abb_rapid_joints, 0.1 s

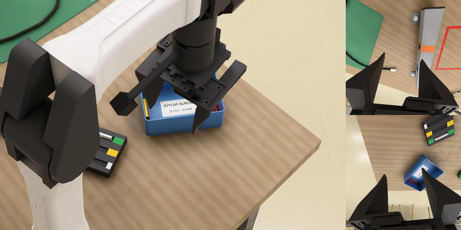R joints -5 7 86 87 90 -4, 316 -327 968, 0 0 -100, 2 100 0, 75. L joints -1 26 73 82 88 4, 398 294 923, -1 -4 -100, -8 100 -4, 75. Camera -72 -582 1681, 45 30 -84, 56 -83 1
T_ROB_R: MoveAbsJ [-5.2,7.3,86.1,86.8,90.2,-4.2], vmax, fine, tool0;
T_ROB_R: g_MoveTo 75.0;
T_ROB_L: MoveAbsJ [-0.6,25.5,73.0,82.3,87.9,4.1], vmax, fine, tool0;
T_ROB_L: g_MoveTo 75.0;

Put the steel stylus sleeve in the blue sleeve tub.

T_ROB_R: g_MoveTo 59.8;
